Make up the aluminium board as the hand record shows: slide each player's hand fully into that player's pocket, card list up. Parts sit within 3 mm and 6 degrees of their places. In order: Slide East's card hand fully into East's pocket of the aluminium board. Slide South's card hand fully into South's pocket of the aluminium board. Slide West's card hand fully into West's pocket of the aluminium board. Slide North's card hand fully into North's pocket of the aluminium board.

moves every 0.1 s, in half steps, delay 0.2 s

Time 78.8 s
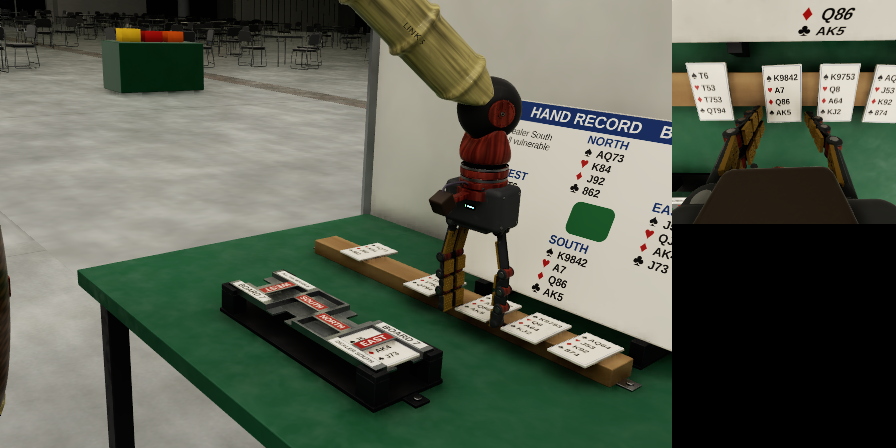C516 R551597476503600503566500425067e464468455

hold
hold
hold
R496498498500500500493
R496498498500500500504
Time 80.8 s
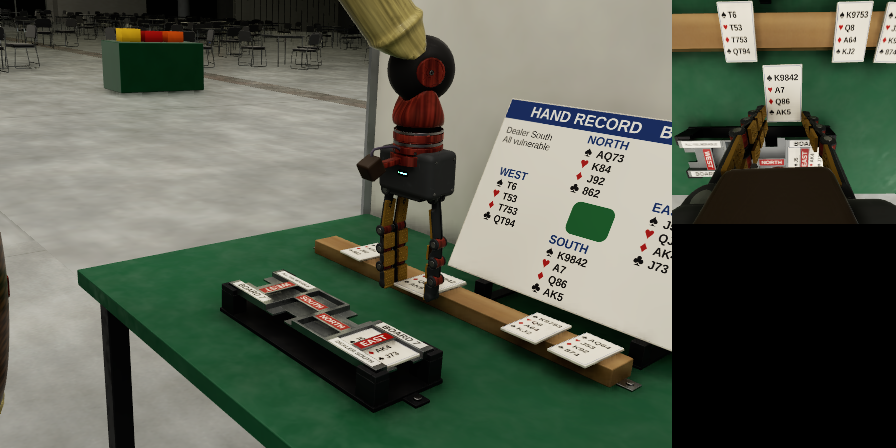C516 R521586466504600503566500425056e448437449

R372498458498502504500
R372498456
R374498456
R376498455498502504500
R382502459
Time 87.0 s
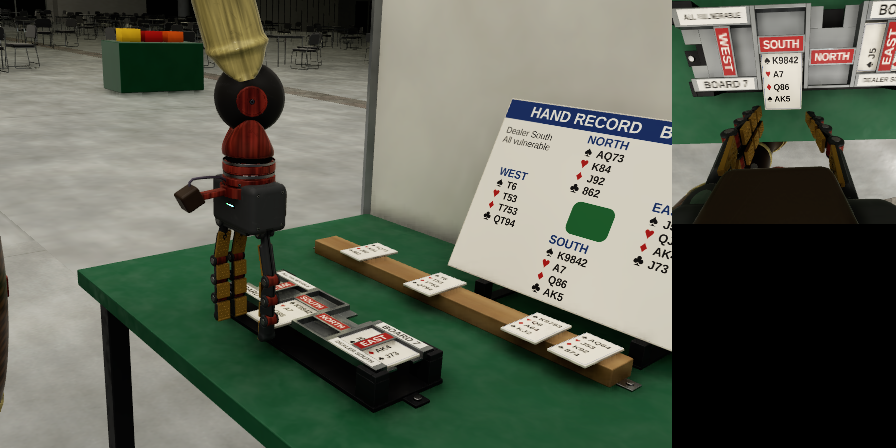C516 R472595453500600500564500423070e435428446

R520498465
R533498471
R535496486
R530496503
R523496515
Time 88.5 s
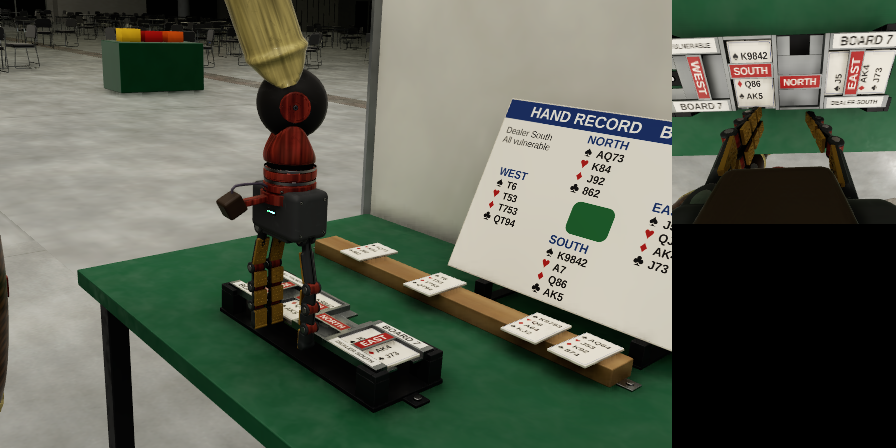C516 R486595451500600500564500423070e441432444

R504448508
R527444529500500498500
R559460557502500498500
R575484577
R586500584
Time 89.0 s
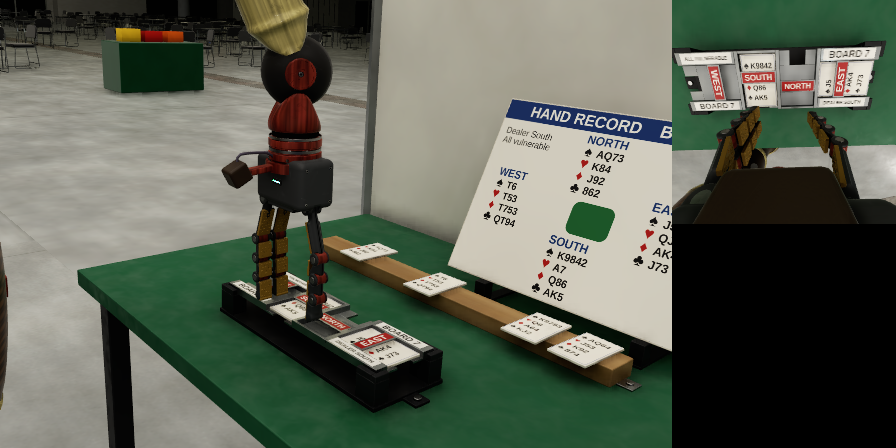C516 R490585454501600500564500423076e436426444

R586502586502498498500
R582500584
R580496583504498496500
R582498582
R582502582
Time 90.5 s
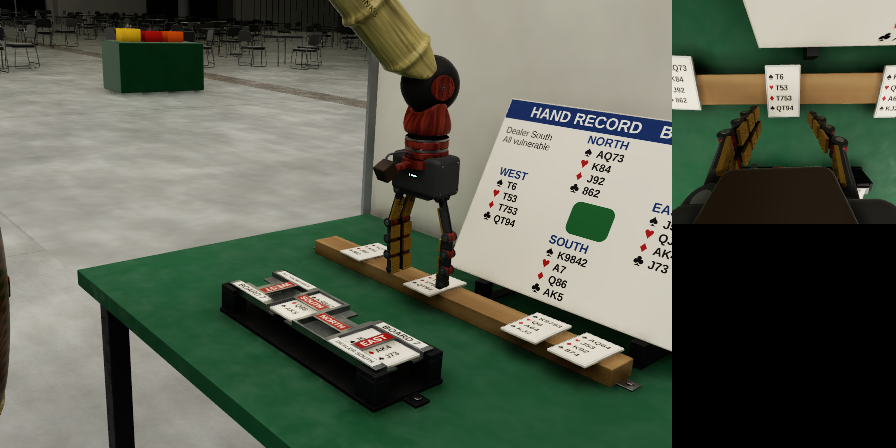C516 R534593498503600503566500425076e455457467

R498506500500502500500
R498514500500504500500
R498520500500504500500
R498516502
hold
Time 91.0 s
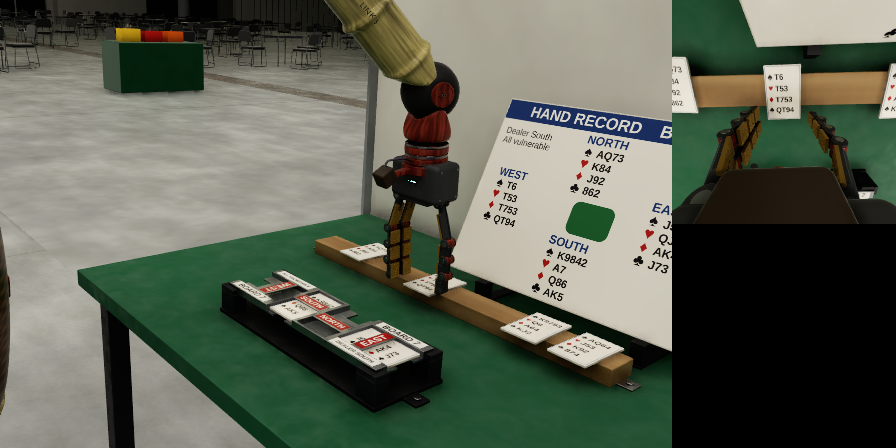C516 R535596498503600503564501423076e456459467

R496500500
hold
hold
R496496500500500500474
hold
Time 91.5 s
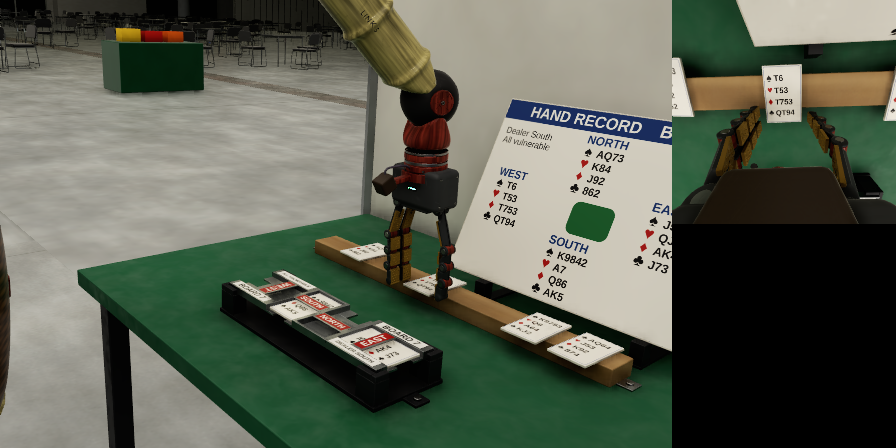C516 R535597498503600503564501423076e456460467

hold
hold
hold
hold
hold
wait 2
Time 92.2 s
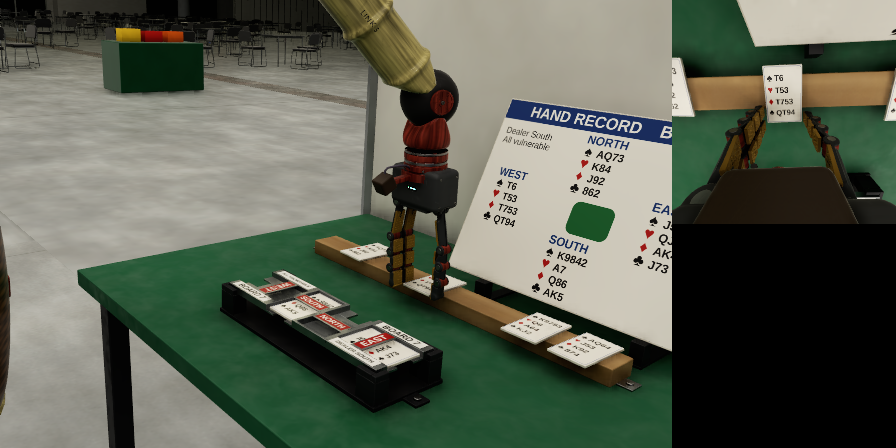C516 R535597498503600503564501423058e456460467

hold
R498498500498500500493
R498498500498500500504
hold
R498498498500502498500
hold
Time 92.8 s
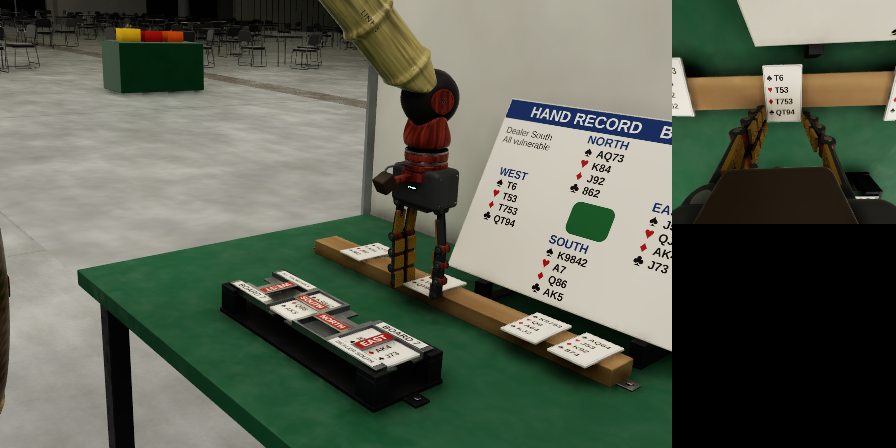C516 R535597498503600503564501423056e456461468

hold
hold
hold
R494476500
R484456503500506500500
R456438510500524500500
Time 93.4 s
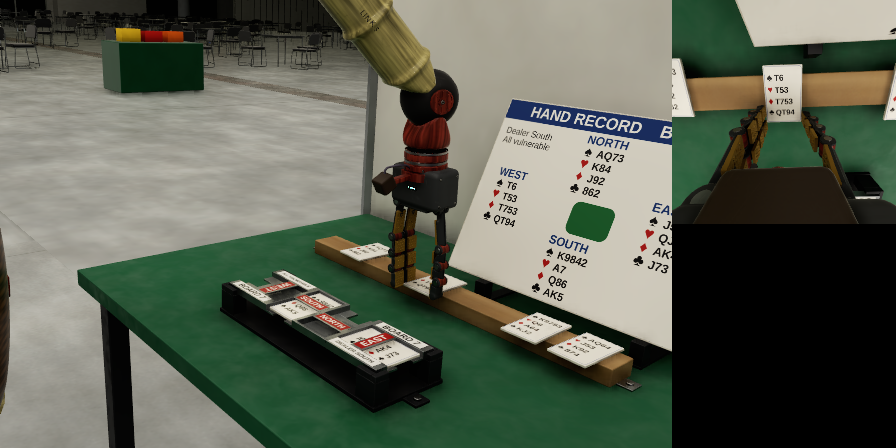C516 R535597498503600503564500423056e456460467

R421440516498542502500
R391458521498558502500
R375482524498568504500
R369498524498574504500
R371500526500574504500
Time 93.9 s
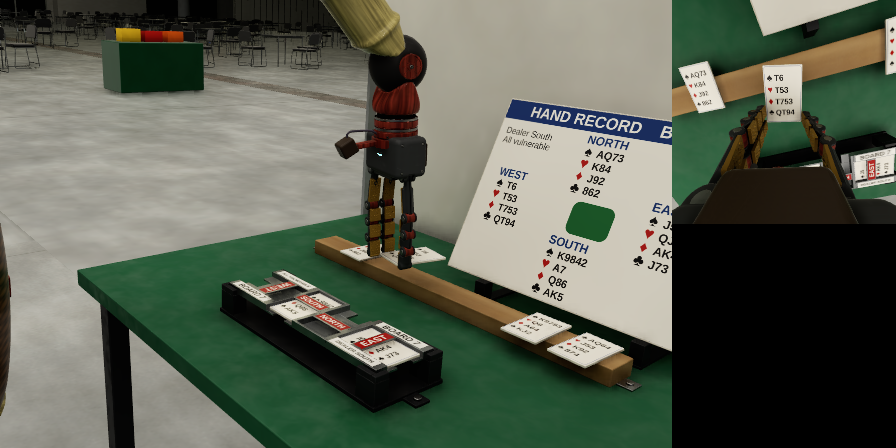C516 R517585502504600502534500406056e443441470

R369500526500574504500
R367498524500574504500
R369498524500574504500
R371498524502572504500
R379502521502570504500
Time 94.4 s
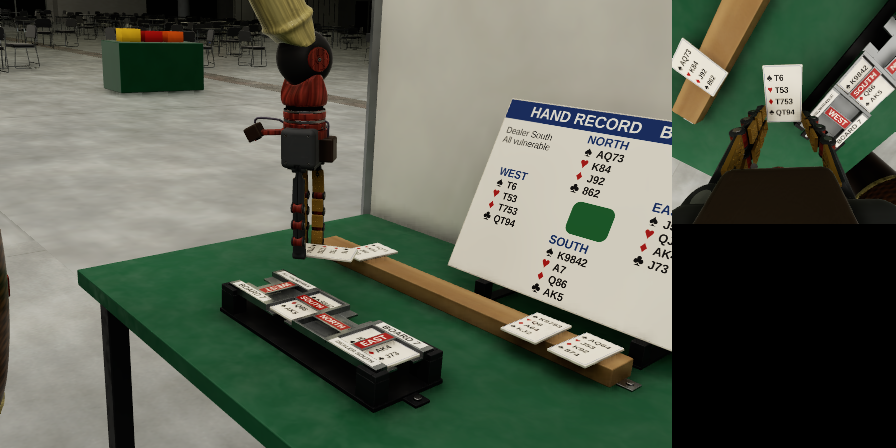C516 R483586509503600499467500406056e428430477

R391508517502562504500
R426520511502544504500
R462528502502524502500
R496524490
R511514481
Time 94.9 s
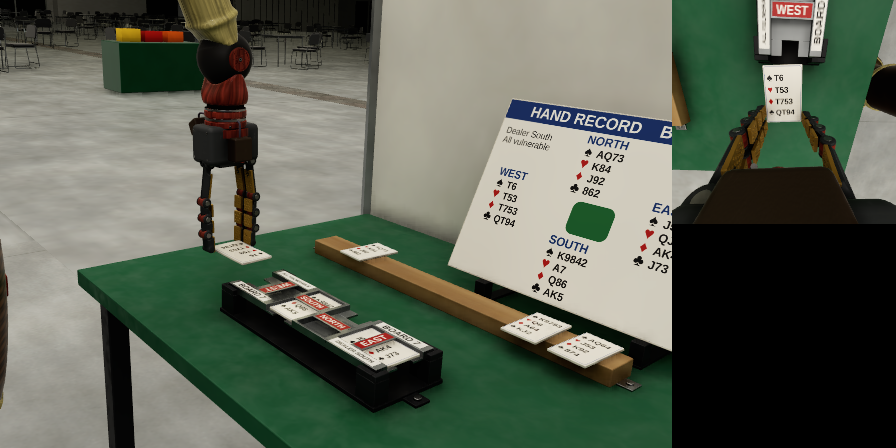C516 R456589514501600500425500434056e419428482

R511504483
R504498492500502500500
hold
hold
hold
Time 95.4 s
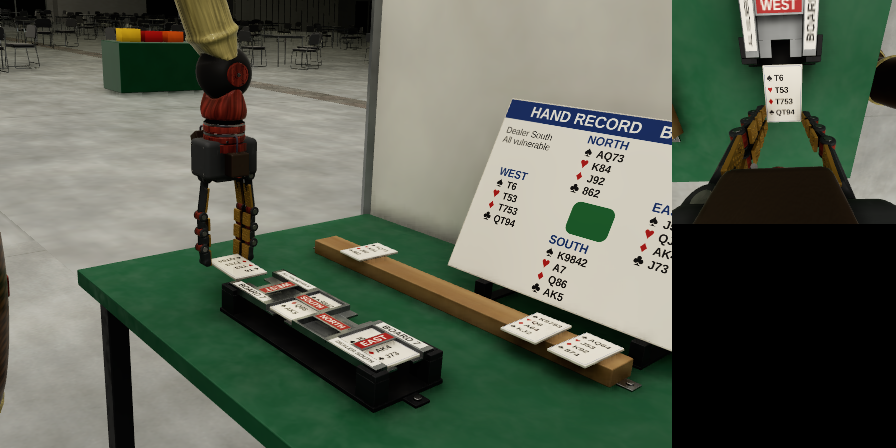C516 R458593512500600500423500436056e421430481

hold
R502498496
hold
hold
R500496496
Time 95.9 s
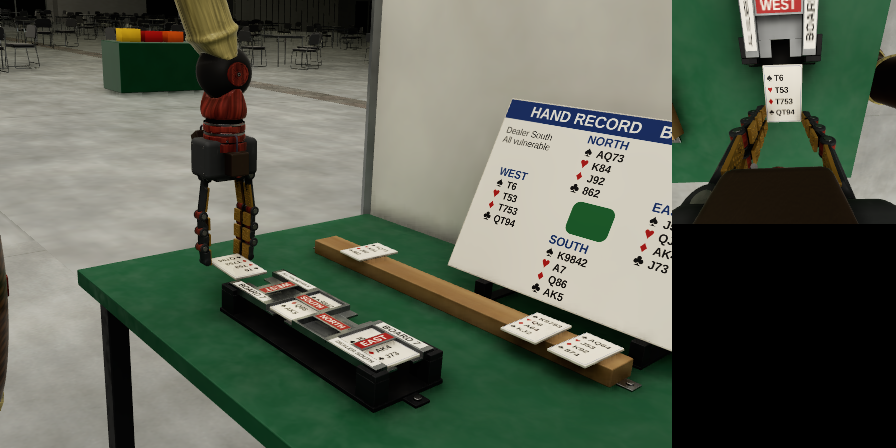C516 R458593512500600500423500436056e421430481

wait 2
R502496496
R506496496
R508496494
R508498492
R508498490
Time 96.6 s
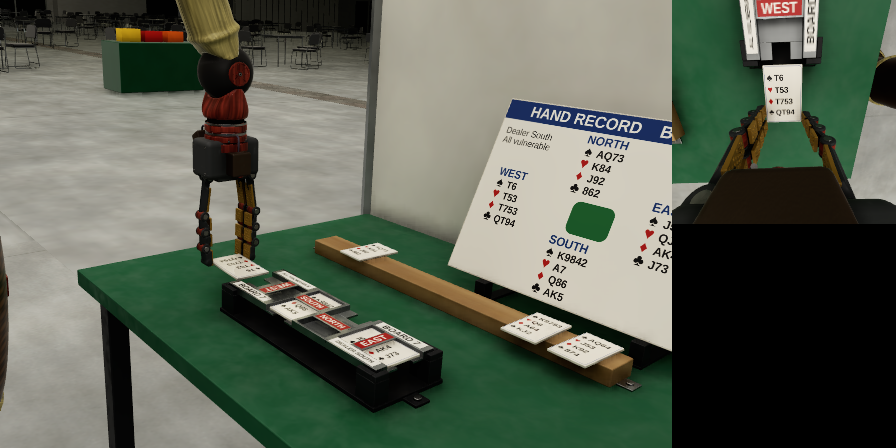C516 R459592511500600500423500436056e421430481

R508496490
R506496490
R506496490
R505498488
R508498490
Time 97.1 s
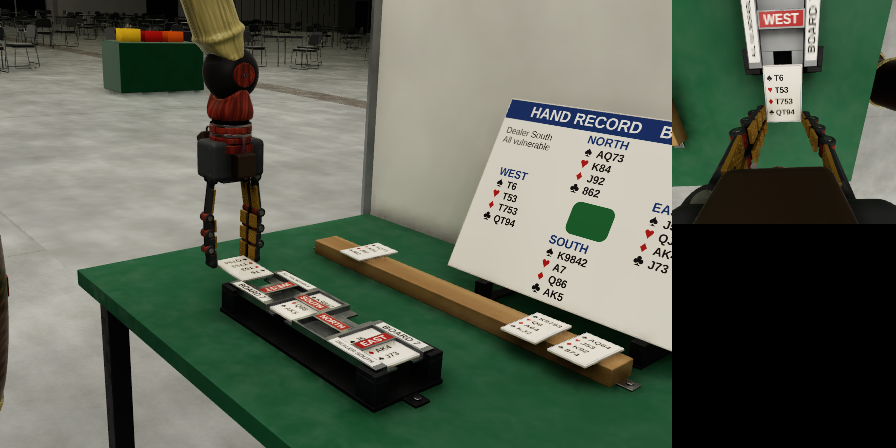C516 R461593509500600500423500436056e423430480

R508498490
R508498490
R505498488
R506498490
R506498490
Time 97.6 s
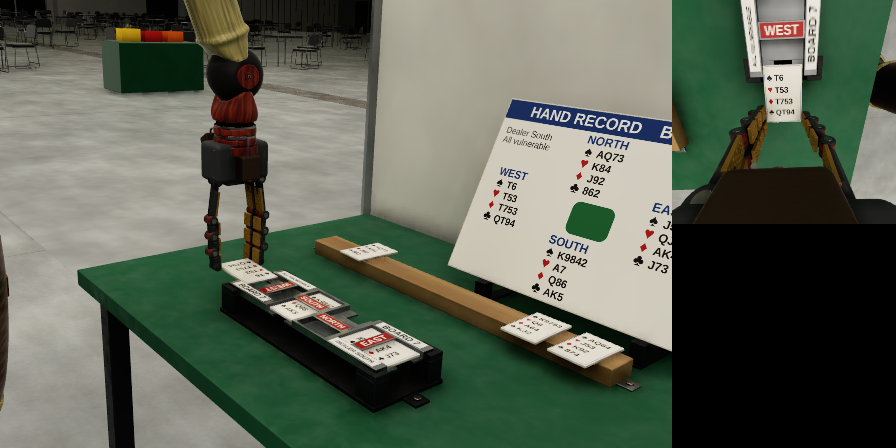C516 R463593507500600500423500436056e424430478

R506498490
R506498490
R506498490
R508498490
R508498490
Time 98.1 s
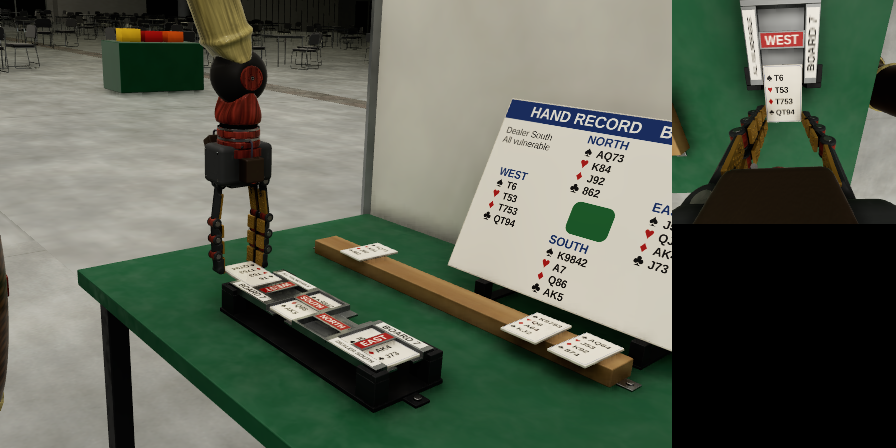C516 R465593505500600500423500436056e425431477

R506498490
R506498490
R506496490
R508496490
R508496490
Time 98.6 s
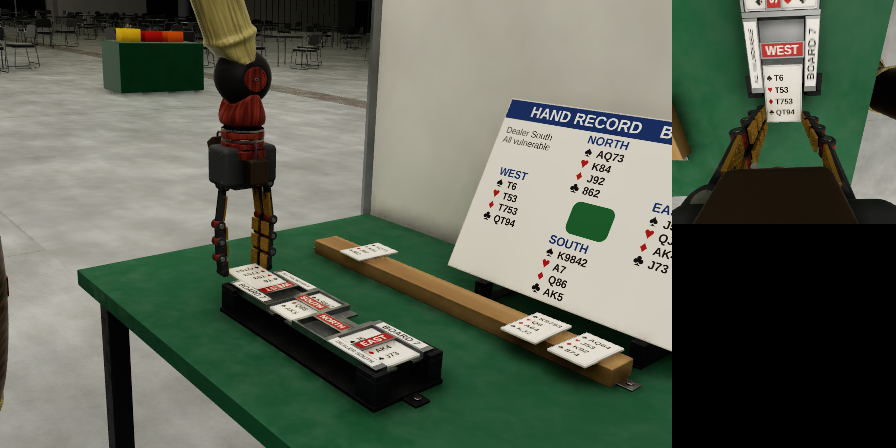C516 R466593502500600500423500436056e426431476

R508498490
R506498492
hold
hold
hold
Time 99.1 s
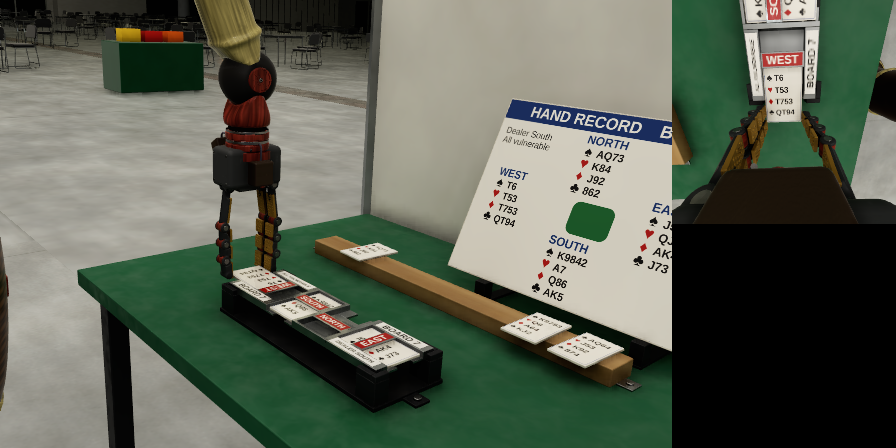C516 R468593500500600500423500437056e427431474

R500496498500498500514
hold
hold
hold
hold
hold
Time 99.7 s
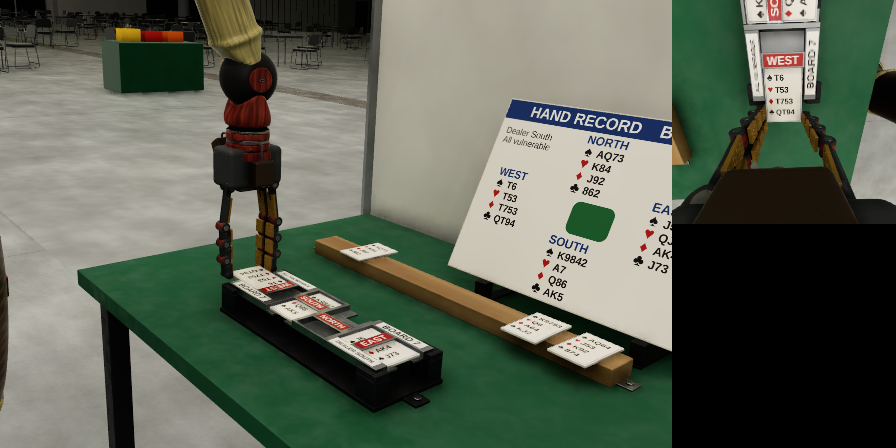C516 R468593501500600500423500436061e427431474

hold
hold
R498498498
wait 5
R496496498
hold
hold
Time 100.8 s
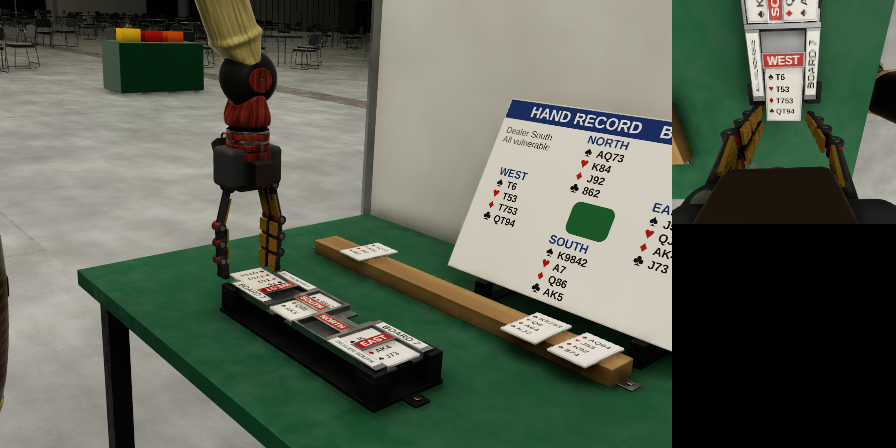C516 R468593500500600500423500436070e427431474

hold
R488502511
R477506523
R471508529
R473506527
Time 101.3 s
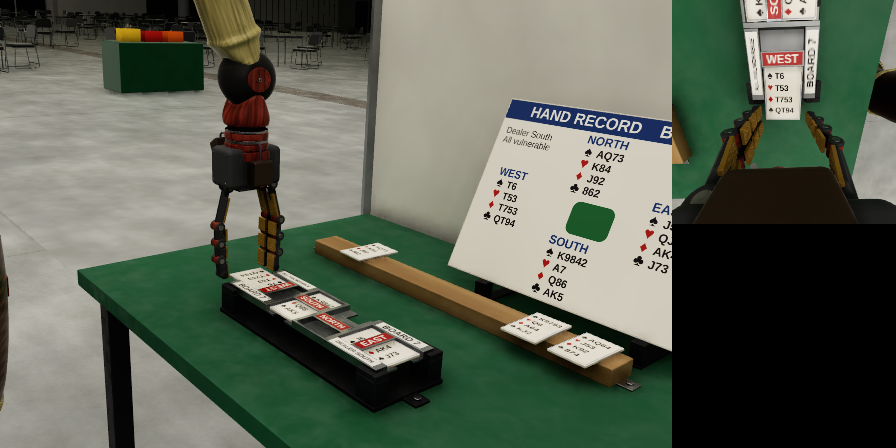C516 R466594502500600500423500436070e426431476

R468502511
R464498494
R463496474
R470498461
R486498461
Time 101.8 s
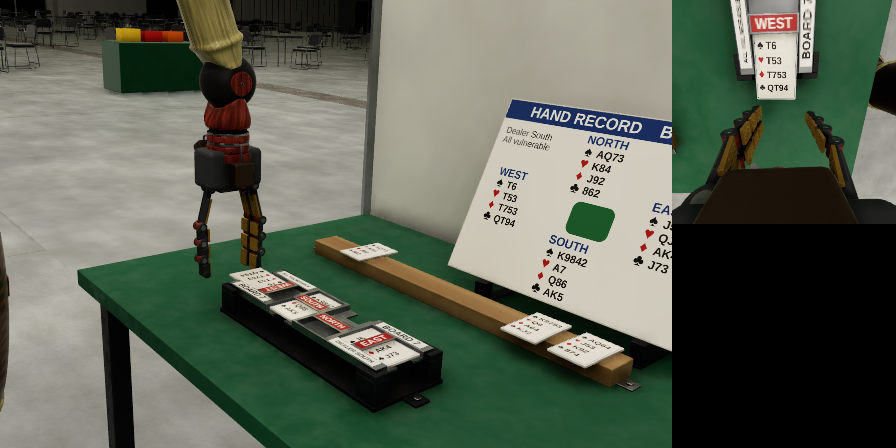C516 R458595506500600499423500436070e422430479

R504498466
R517496469
R521498467
R521498469
R521498471
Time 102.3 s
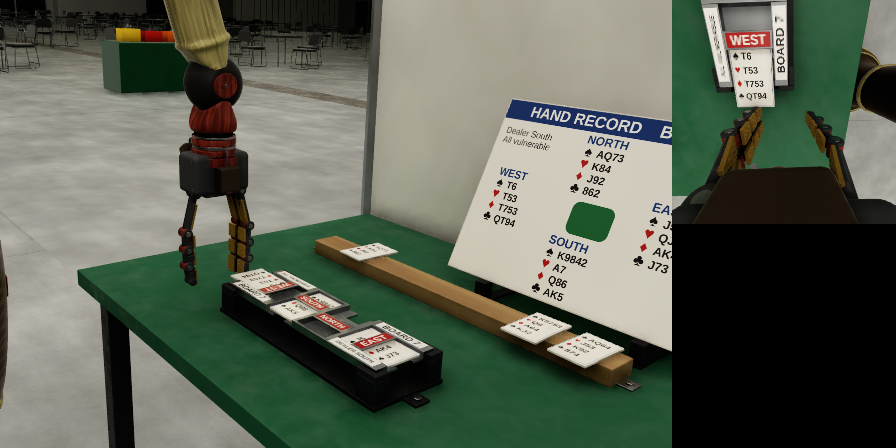C516 R457595497500600500423500436070e424429474

R515496477
R511496483
hold
hold
hold
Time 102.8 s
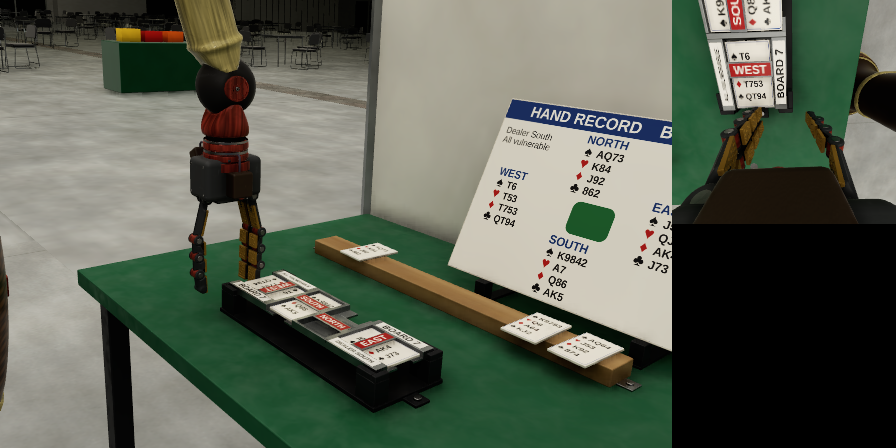C516 R462595491500600500423500436070e427430470

R494482506500500500506
R493466512500498500500
R509448524500486498500
R529444533500468500500
R558460549500448500500
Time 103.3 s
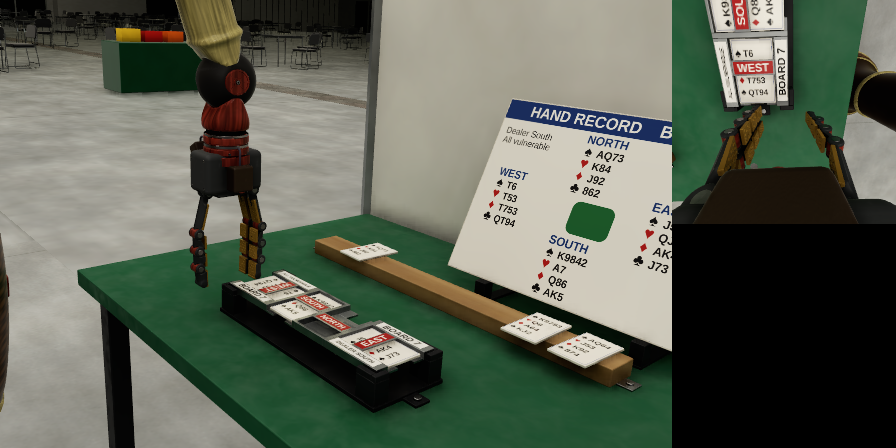C516 R461591493500600500424500435070e423426471

R575486563498434500500
R585500570498426498500
R585500572500424498500
R583500568502426496500
R581498566502426496500
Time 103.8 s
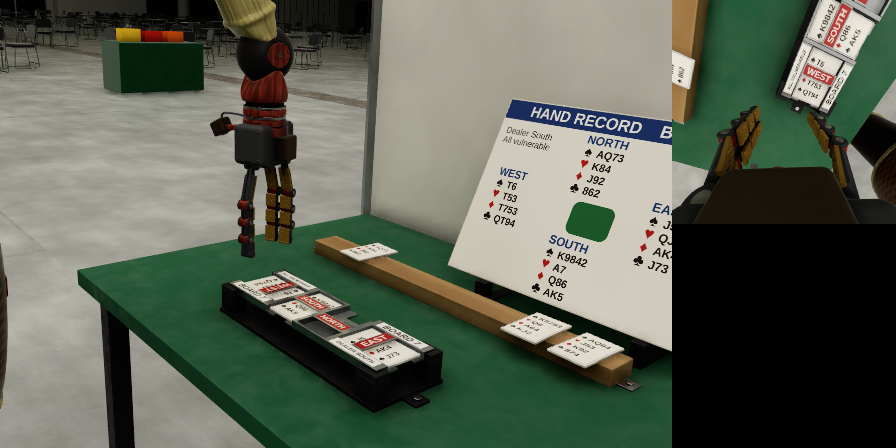C516 R479585508501600499469499405076e429431477

R581500566502426496500
R581502568504428496500
R577510565504432498500
R569516557502440498500
R546526538502458498500
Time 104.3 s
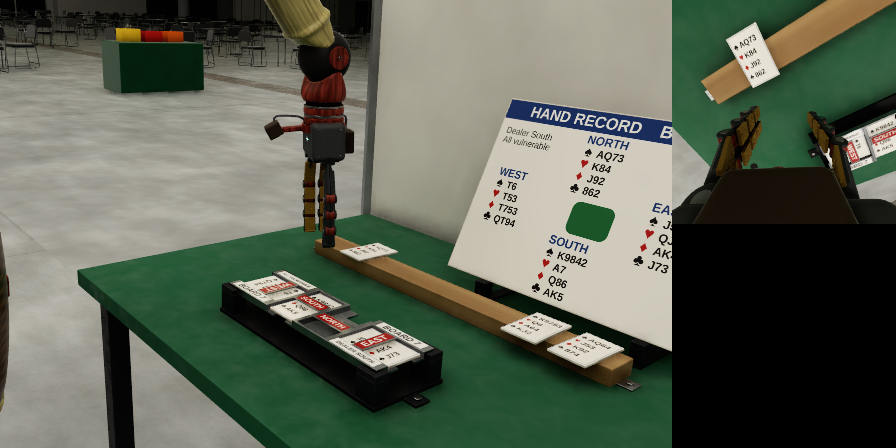C516 R501587527503600501535500406076e438445484

R523528521502476496500
R506518506
R500502500502498498500
hold
hold
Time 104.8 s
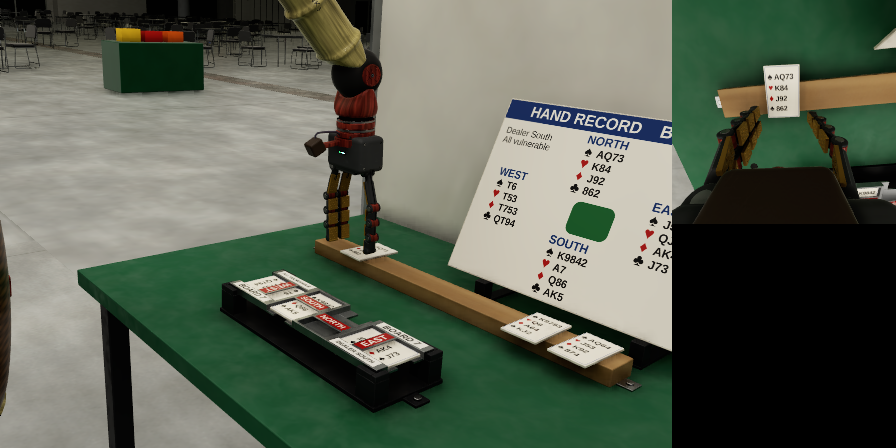C516 R510593534503600502559500419076e442454488

R500508498
R500518500
R498522498
R500516498
hold
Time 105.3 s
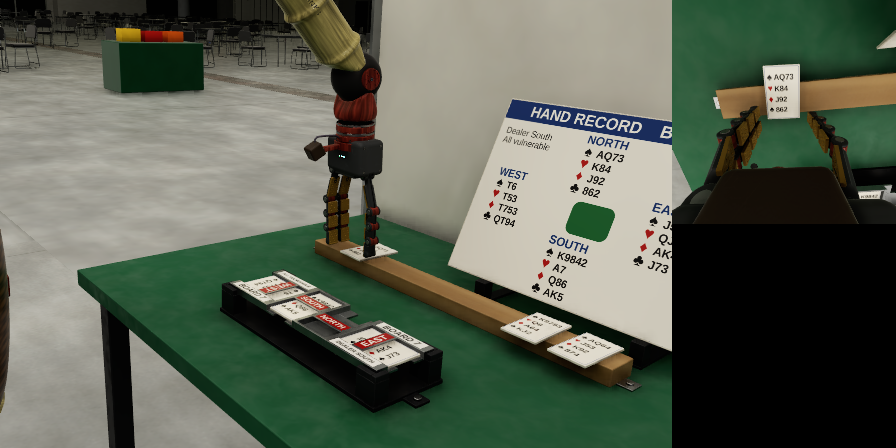C516 R510595534503600502559500419076e443456488

R498500498
Re508504508
hold
hold
R500496498500500500474
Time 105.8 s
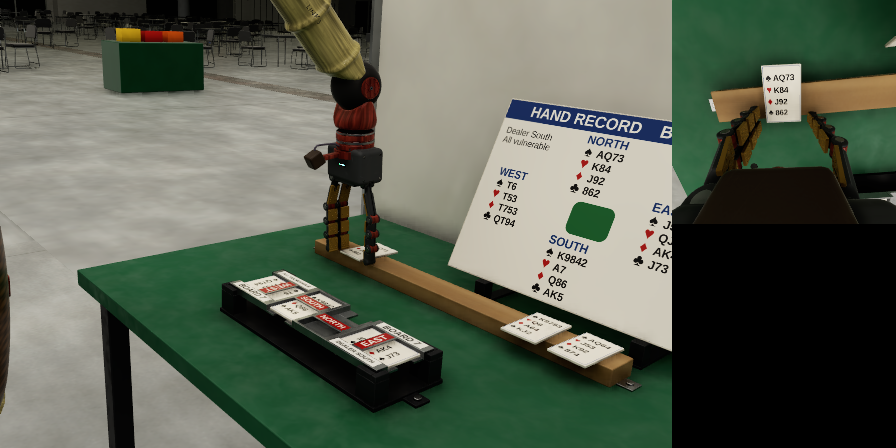C516 R510598534503600502559500419076e443457489

hold
hold
R498496498
hold
hold
hold
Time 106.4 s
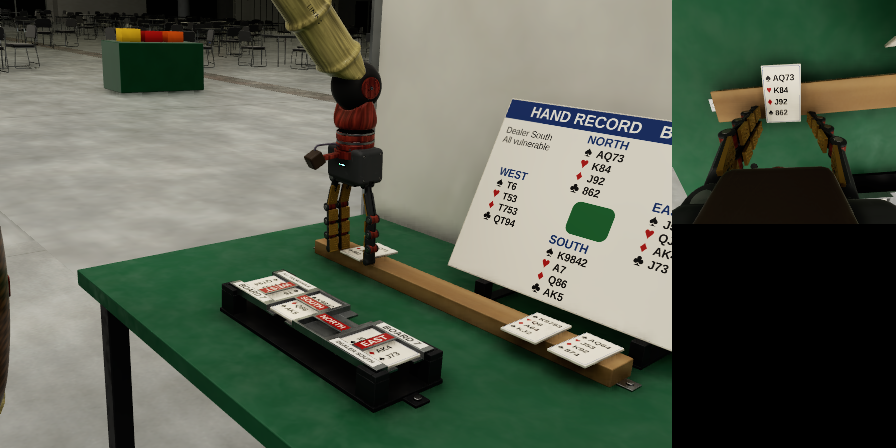C516 R510597534503600502559500419068e443457489

hold
hold
R498500498500500500493
R498500498502500500504
hold
hold
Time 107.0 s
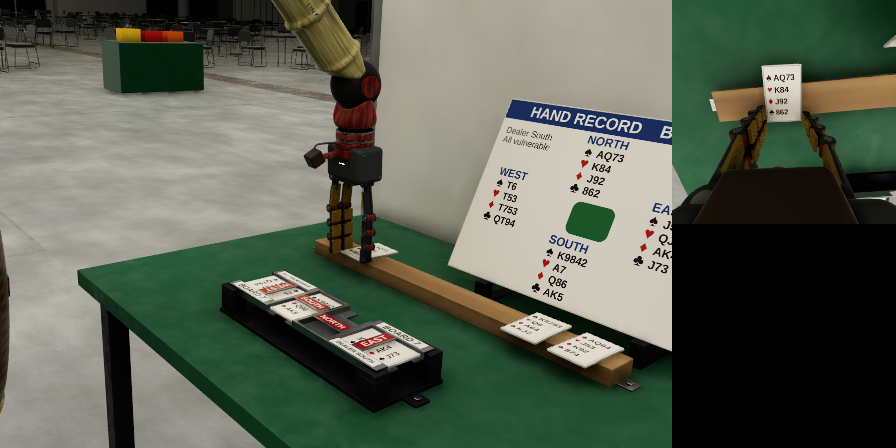C516 R510597534504600502559500419056e443457489

hold
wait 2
R500480496500504500500
R502462492500510500500
R507446480500532500500
R510450464500554502500
